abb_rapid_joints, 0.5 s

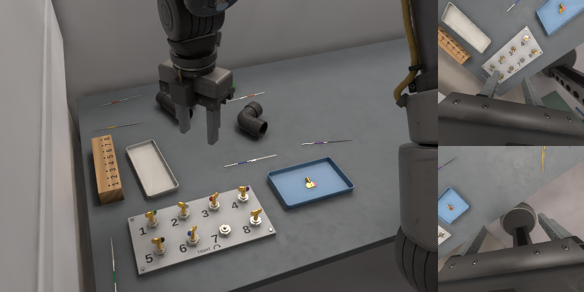R joints 142 -8 -132 103 -31 41 -157, 457 6 230, 0 0 -100, 0 -100 0, 110. L joints 144 5 119 114 37 37 118, 381 536 242, 0 0 -100, -49 -87 0, 48. Torso joints 685. Camera -122 465 637, 76 6 -65, 6 -100 -1
T_ROB_R: MoveAbsJ [141.7,-8.2,-131.7,102.6,-30.7,40.5,-156.8], vmax, fine, tool0;
T_ROB_R: g_MoveTo 110.0;
T_ROB_L: MoveAbsJ [143.6,5.1,118.7,113.7,37.3,36.8,118.1], vmax, fine, tool0;
T_ROB_L: g_MoveTo 48.4;
Set_torso [685.1];

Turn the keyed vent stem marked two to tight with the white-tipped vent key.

T_ROB_R: MoveAbsJ [141.7,-8.2,-131.8,102.5,-30.7,40.6,-156.8], vmax, fine, tool0;
T_ROB_L: MoveAbsJ [130.1,12.5,119.2,111.6,40.9,23.5,74.1], vmax, fine, tool0;
T_ROB_L: g_MoveTo 20.3;
